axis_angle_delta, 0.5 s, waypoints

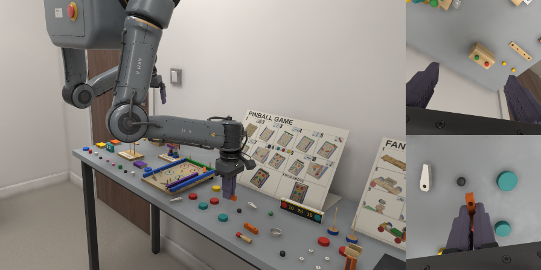R 257 -335 59, 2 0 -100, -100 -8 -2, 9. L 434 303 252, 22 7 -97, -44 90 -3, 94. Base. Camera -486 -938 536, 68 67 -28, 71 -71 3

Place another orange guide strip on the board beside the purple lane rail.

right position: -1.4 19.4 0.5; rotation: -0.03 -0.09 1.00 26.6; gripper: 0.0
left position: 0.0 -0.1 0.0
